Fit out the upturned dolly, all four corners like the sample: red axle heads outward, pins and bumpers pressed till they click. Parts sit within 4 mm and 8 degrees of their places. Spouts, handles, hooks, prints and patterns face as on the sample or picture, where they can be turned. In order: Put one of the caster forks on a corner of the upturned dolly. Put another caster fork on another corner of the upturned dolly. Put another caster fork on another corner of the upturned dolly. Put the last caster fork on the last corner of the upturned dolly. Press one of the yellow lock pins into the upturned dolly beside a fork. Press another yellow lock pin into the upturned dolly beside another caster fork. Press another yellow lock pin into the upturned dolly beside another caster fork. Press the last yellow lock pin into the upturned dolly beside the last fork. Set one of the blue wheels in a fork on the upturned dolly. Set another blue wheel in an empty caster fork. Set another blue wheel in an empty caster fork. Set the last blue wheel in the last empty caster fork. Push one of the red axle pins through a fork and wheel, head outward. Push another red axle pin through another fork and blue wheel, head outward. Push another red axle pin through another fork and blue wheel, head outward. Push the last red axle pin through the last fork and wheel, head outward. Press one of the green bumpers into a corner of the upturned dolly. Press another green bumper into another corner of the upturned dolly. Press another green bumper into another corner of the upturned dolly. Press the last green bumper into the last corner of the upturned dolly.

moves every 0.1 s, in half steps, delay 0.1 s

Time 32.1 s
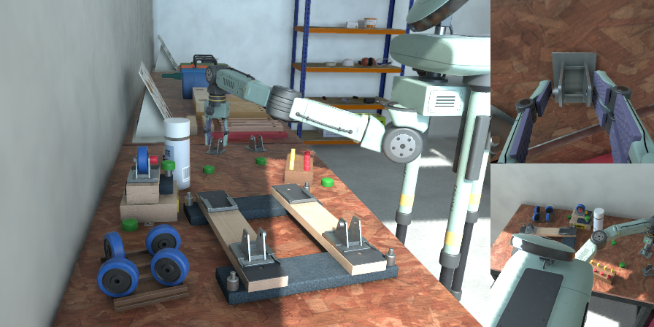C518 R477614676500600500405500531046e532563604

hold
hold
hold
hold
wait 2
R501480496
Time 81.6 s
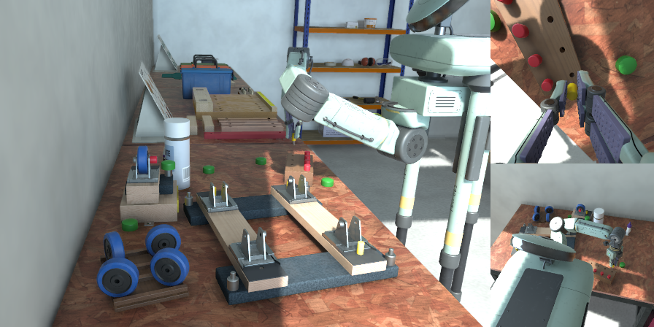C518 R544593632500600500412500547012e539548543

B507514500
B510520500
B512526500
B514530500
B516533500
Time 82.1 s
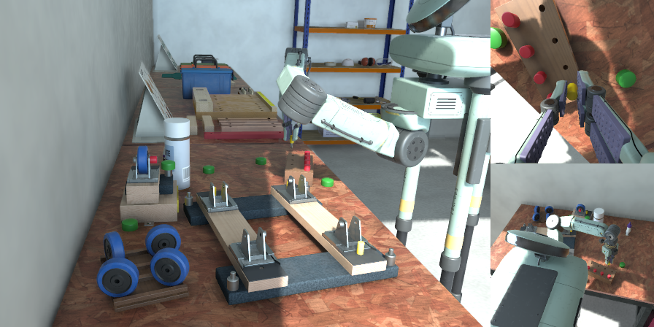C518 R541593623500600500412500547012e536548534

B518536500
B519539500
B520541500
B520541500
B520541500
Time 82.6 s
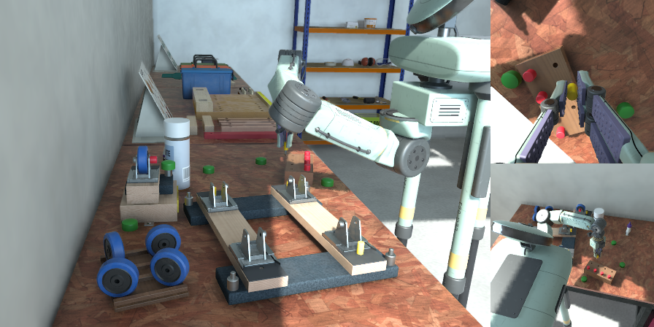C518 R534593601500600500412500547012e529548512

B519539500
B518537500
B516534500
B515531500
B513526500
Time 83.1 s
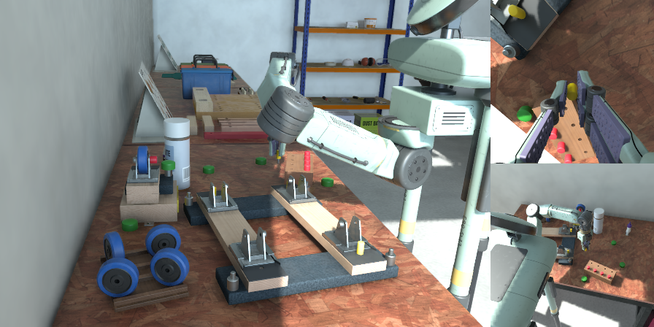C518 R527593579500600500412500547012e522548490

B511522500
B507516500
B505510500
B502505500
hold
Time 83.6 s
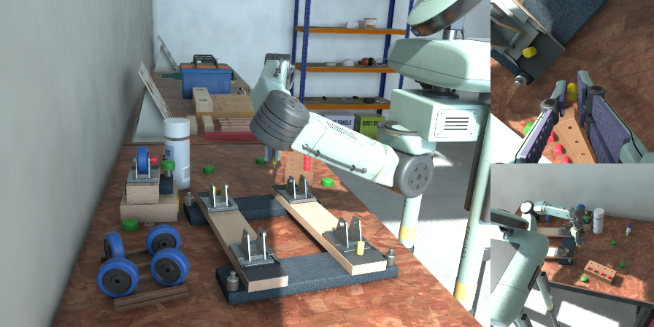C518 R523593567500600500412500547012e518548478

hold
hold
hold
R499486484500496500500
R498470466500490500500
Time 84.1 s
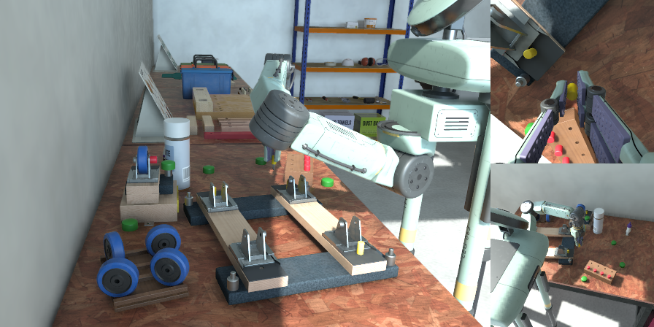C518 R523593567500600500412500547012e518548478

R494466436500480500500
R491470410500472500500e548498420
R489474398500468500500e560502409
R491480396498466498500e563508413
R490486394498466498500e566514418
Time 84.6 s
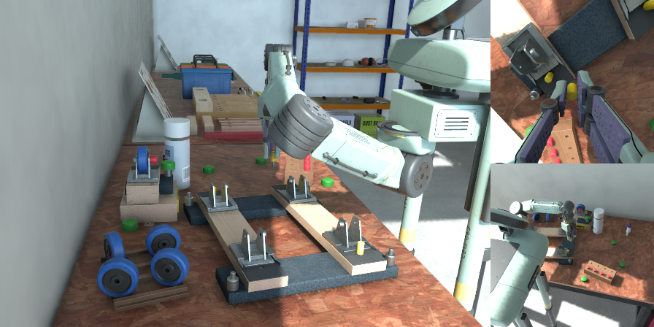C518 R521585548499600501404499528012e529548461

R491488396498468498500e569516422
R490490394498468500500e576514429
R490490394498466500500e597494433
R490492394498466498500e599492443
R490492394500466498500e601490454
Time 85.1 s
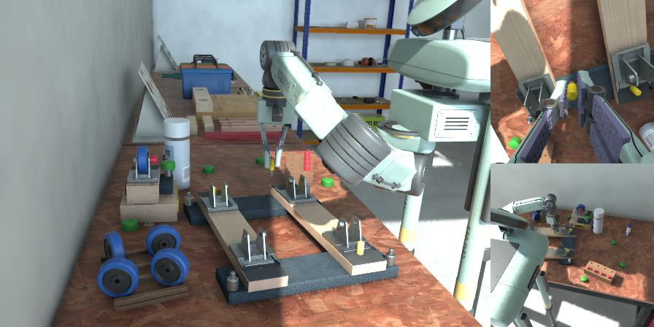C518 R519582519500600500400500496012e551551439

R490494392500466500500e603490462
R490492394498468500500e586498472
R488494394498468500500e573504478
R488496394498466500500e581488487
R490498392498466500500e576486492
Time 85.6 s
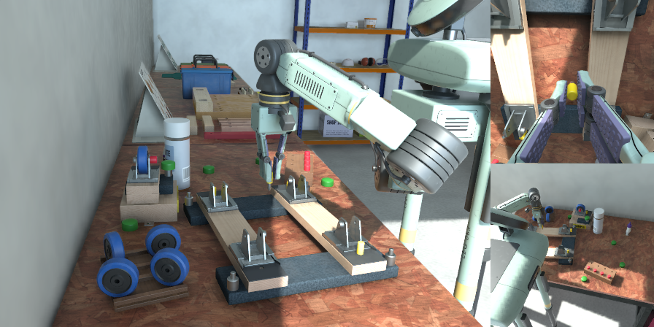C518 R516580489500600501406501465012e576551429

R490498394498466500500e558500493
R488502394498466500500e543510492
R489506396498468500500e535512493
R491516398498468500500e529514492
R490532404498470500500e532502498
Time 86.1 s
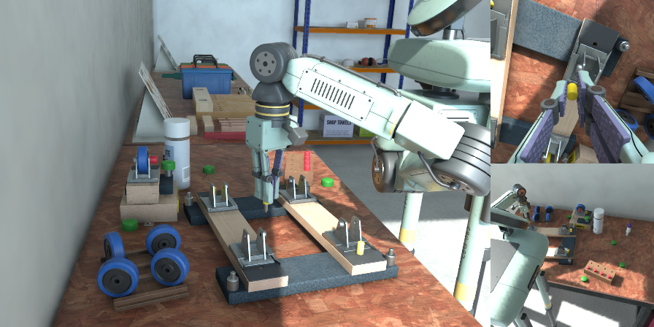C518 R513580460500600501422501437012e591551427

R493560440498482500500e533500500
R496578476498492500500e524514496
R497572496e513524492
R498550500e506526491
R500526500e503514495
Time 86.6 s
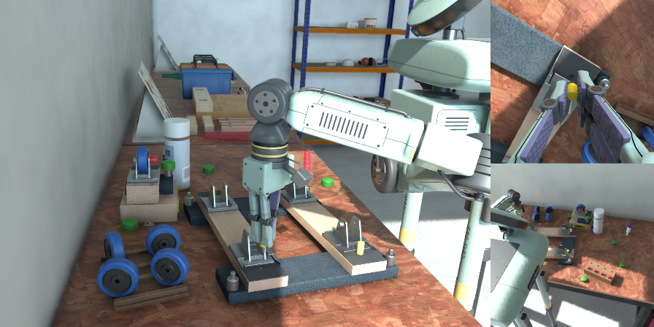C518 R512596446501600500433500426012e598554426

hold
R500500502
hold
hold
hold
